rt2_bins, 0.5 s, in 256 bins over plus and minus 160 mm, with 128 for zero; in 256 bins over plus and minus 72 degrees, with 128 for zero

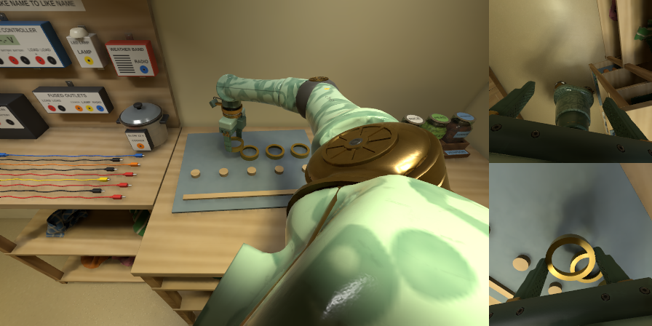R 441 -589 72, -1 0 -100, 10 -100 0, 73. L 570 149 186, -3 0 -100, 0 -100 0, 110. Base. Head -59 45. Camera 87 -71 581, 36 -61 -70, -86 -51 0

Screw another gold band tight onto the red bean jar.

0 100 106 143 129 128 163 100 128 128 128 128 128 128 0 128 128 128 128 128
